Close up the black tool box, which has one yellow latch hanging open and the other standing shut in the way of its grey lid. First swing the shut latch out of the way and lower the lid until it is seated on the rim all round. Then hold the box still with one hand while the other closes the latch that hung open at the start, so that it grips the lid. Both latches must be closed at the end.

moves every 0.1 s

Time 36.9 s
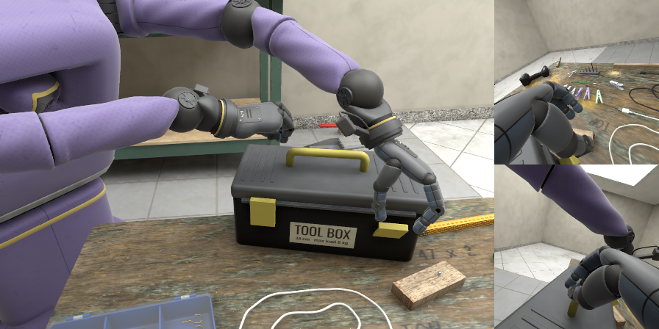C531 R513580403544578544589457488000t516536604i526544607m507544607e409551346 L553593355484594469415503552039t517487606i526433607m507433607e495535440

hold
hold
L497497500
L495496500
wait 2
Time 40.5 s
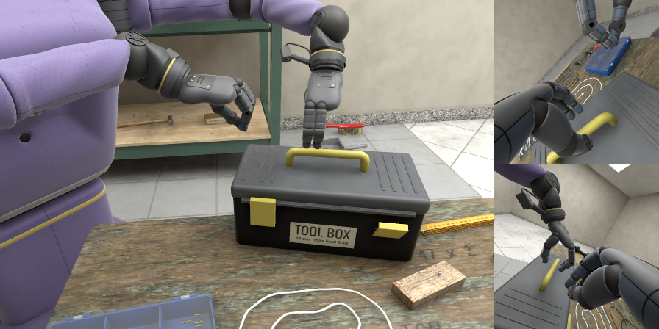C531 R495568392541589517588465468000t516536604i526544607m507544607e407537333 L526581400499600501517500598033t517485606i526436607m507436607e496529486

L499511501t500496500i500505500m500505500
L499510500t500496500i500505500m500505500
L499510500t500496500i500505500m500505500
L499507500t500496500i500505500m500505500
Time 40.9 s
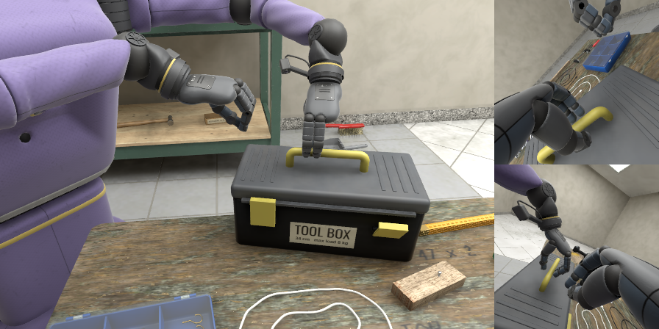C531 R495568392541589517588465468000t516536604i526544607m507544607e407537333 L526585400499600500517500599025t517481606i526441607m507441607e496531486

L499505500t500496500i500505500m500505500
Lt500496500i500505500m500499500
Lt500495500i500500499m500499500
Lt500495500i500499500
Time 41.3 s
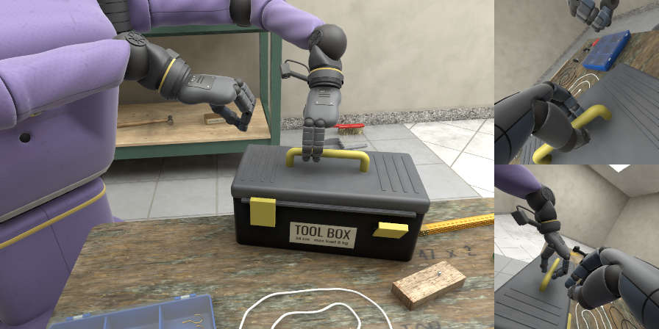C531 R495568392541589517588465468000t516536604i526544607m507544607e407537333 L526588400499600500517500598017t517476606i526444607m507444607e496532485

L498499501t500495500
L496498498500498500500t500495500
L492498494500496500500t500495500
L488497490500494500500t500495499i500504499m500503499
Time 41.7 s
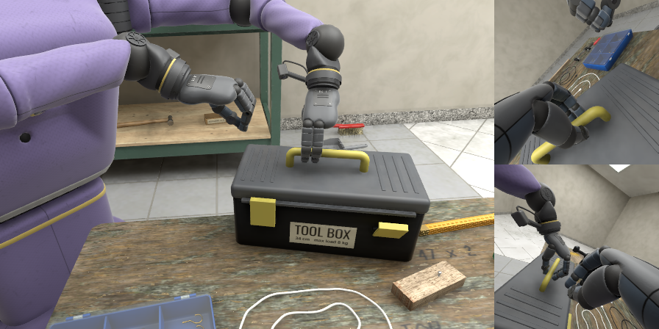C531 R495568392541589517588465468000t516536604i526544607m507544607e407537333 L525588399499600500514500599016t516474606i526443607m507443607e496532486

L485497487500493500500t502483494i500512496m500507498e501494497
L484498486500492500500t504474488i500518492m500510496
L485497487500493500500t504471486i500520491m500511496
L486497489500493500500t505471486i500520491m500511496
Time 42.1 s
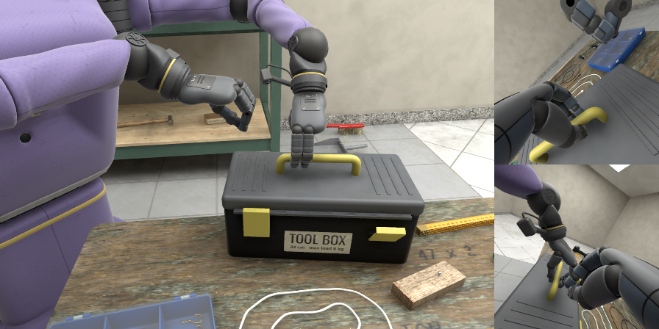C531 R495568392541589517588465468000t516536604i526544607m507544607e407537333 L519588394499600501503499600009t516470605i526445606m507445606e496530485

L487496489499493500500
L487497490500493500500
L489497490500494499500
L493497494500496500500
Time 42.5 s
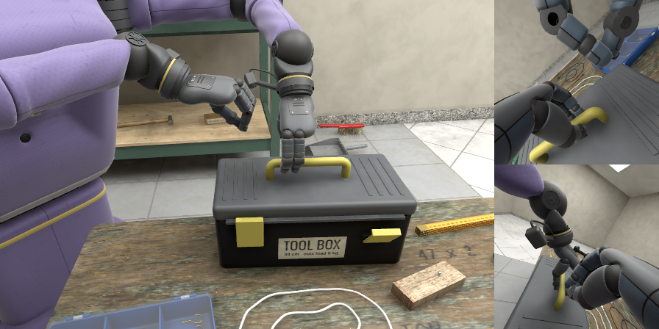C531 R495568392541589517588465468000t516536604i526544607m507544607e407537333 L514588390499600500494500600009t516470605i526446606m507445606e496528484

L496497498500498500500
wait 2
Lt503478491i500515493m500508497
Lt501492498i500505498m500503499
Lt500501500i500499500m500499500
Lt500503500i500497500m500497500
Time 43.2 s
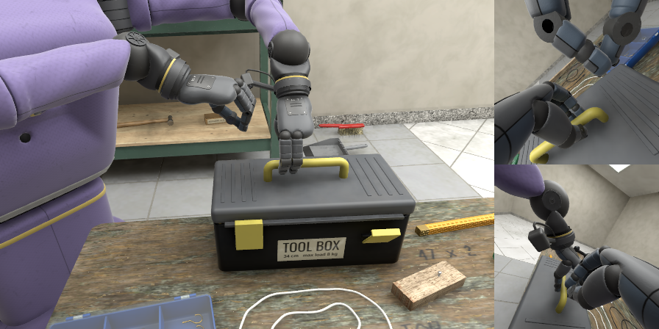C531 R495568392541589517588465468000t516536604i526544607m507544607e407537333 L513588390499600500492500600011t516471606i526445607m507445607e496528484

Lt500505500i500495500m500495500
Lt501514500i500490500m500488500
Li500493500
Lt501508500m500495500
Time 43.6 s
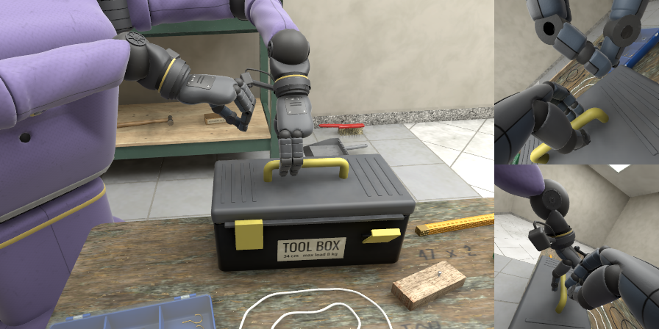C531 R495568392541589517588465468000t516536604i526544607m507544607e407537333 L513588390499600500492500600031t516482606i526435607m507435607e496528484

hold
Lm500501500
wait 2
L499498500
hold
Rt499502499 L499497500
L499494500
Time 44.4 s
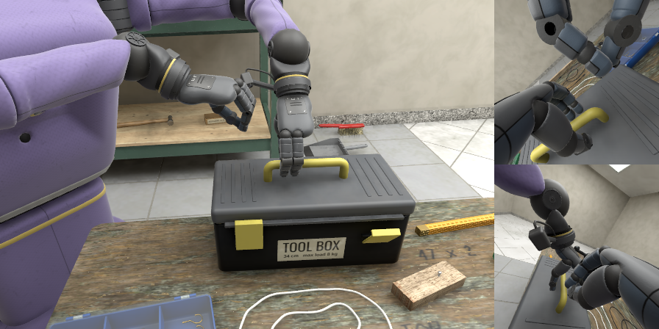C531 R495568392541589517588465468000t516536604i526544607m507544607e407537333 L513588390499600500492500600034t516484606i526435607m507435607e496528484

L499491500
Rt499502500 L498484500
L500476498499500501500
L508472491494498506500
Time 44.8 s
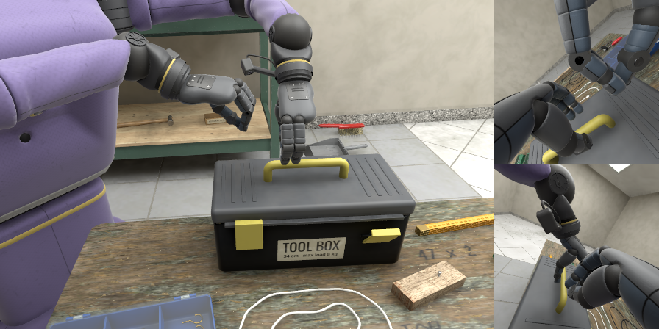C531 R495568392541589517588465468000t516536604i526544607m507544607e407537333 L513581389499600500492500600034t516484606i526435607m507435607e496526485

L518476483490495512500e505501484
L530488473488491516500e508508471
R500499500501499500500 L538500466489487517500e509516459
R506503504503496498500 L540510463491483515500e508519452
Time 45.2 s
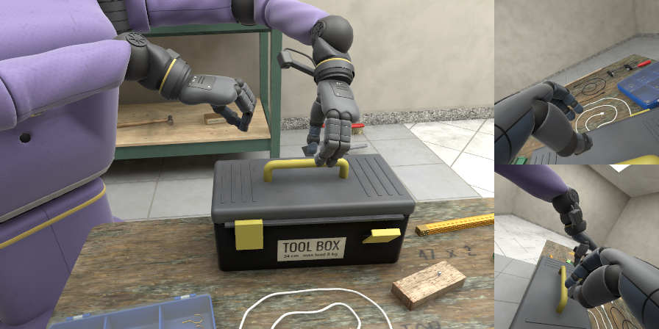C531 R495568392541589518588465468000t516536605i526544607m507544607e407537333 L525576377477596483477511597034t516484606i526435607m507435607e498529474

R514506508506492496500 L539514464494481512500
R519507512508490495500 L538517465497478508500
R522508513508490495500 L536520467499475505500
R522510513507490495500 L532522471501474501500
